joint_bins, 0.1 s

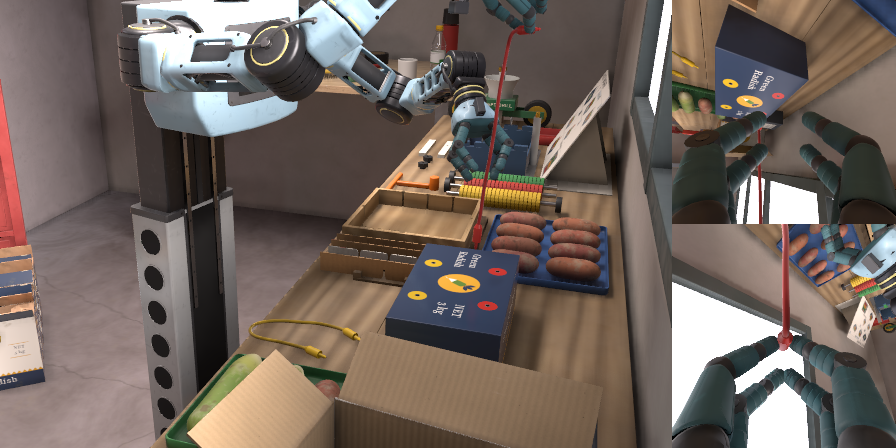R joints 89 4 -36 63 -112 88 79, 609 46 526, 37 64 -67, -86 50 1, 7, tips 18 -11 131, 19 12 131, -19 6 130, -19 -6 130. L joints 30 43 -28 116 -118 71 83, 525 124 246, 45 -54 -71, 76 65 0, 32, tips 19 24 131, 19 -24 131, -19 -24 131, -19 24 131. Torso joints 766. Base. Camera 973 -1091 635, -50 79 -37, 85 53 0

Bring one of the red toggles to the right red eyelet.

129 127 128 124 128 127 126 0 128 128 128 128 128 128 128 128 128 128 128 128 129 126 126 126 127 126 126 75 128 128 128 128 128 128 128 128 128 128 128 128 128 128 128 128
